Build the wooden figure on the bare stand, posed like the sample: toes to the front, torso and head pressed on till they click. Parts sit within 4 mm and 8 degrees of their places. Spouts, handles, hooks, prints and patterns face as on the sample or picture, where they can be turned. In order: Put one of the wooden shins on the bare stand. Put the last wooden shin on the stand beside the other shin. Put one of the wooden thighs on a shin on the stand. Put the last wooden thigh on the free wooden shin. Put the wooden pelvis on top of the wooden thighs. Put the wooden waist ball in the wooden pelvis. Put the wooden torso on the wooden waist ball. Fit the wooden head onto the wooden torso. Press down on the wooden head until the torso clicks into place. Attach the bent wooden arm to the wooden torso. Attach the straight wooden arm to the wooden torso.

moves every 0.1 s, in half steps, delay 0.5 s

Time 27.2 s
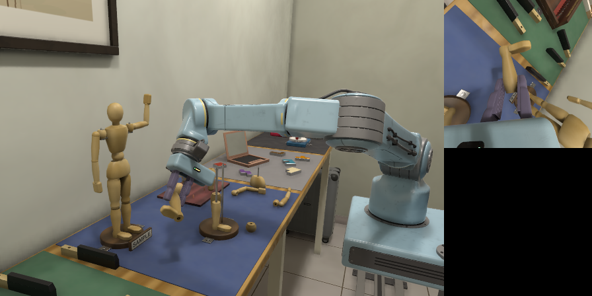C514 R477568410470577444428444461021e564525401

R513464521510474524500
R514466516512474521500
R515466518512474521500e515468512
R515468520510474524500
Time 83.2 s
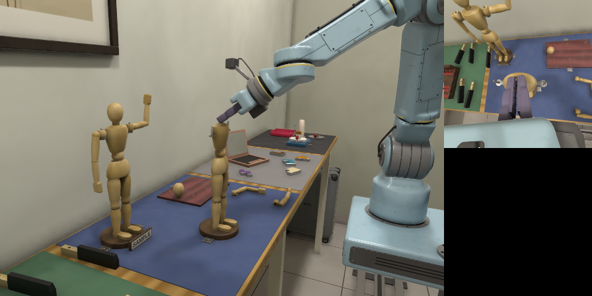C514 R502532443424561522527500596003e613464439

hold
hold
hold
R501502502
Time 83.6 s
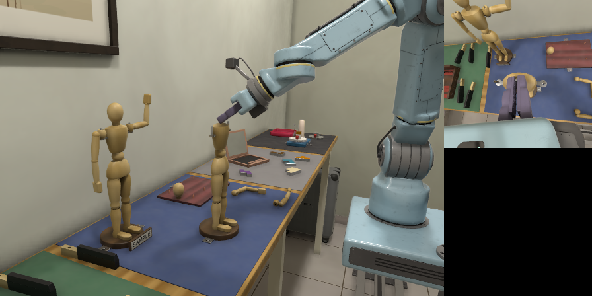C514 R502532443424561522527500596004e614464439

R503498503
R517488500e519494506
R528478497e530490519
R531474498e529486536
R520476514
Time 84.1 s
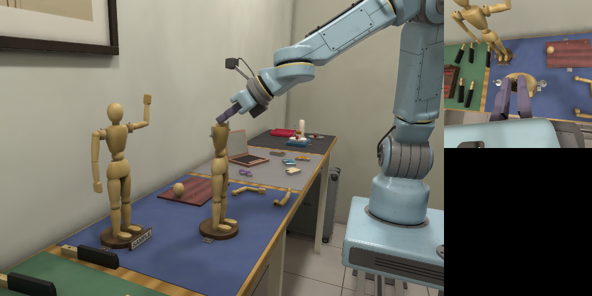C514 R502532443424562521527500596012e613464440

R497488539
R471502558
R456510570e466506495
R455512573e460508495
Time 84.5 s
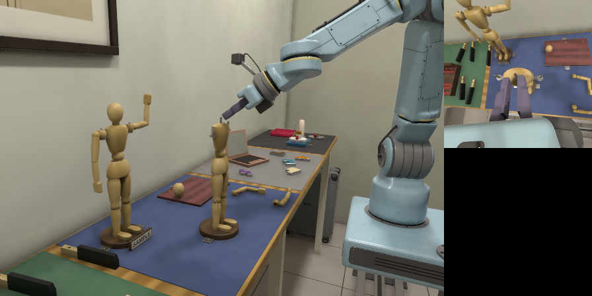C514 R506529442424562521527500596012e617463442

R458514569499498498538e456508500
R464518561e456506509
R466522556e457506517
R468528553e455508522
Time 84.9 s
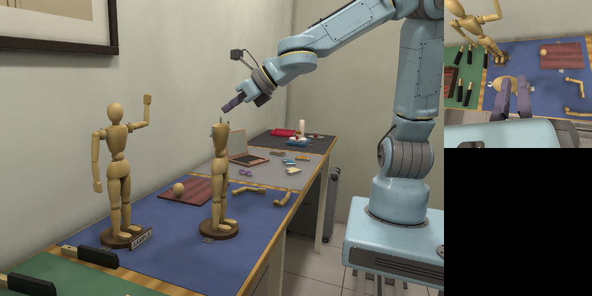C514 R504527452424562521527500596012e617461449

R466538556
R466548556
R466562554499498498500
R468576553
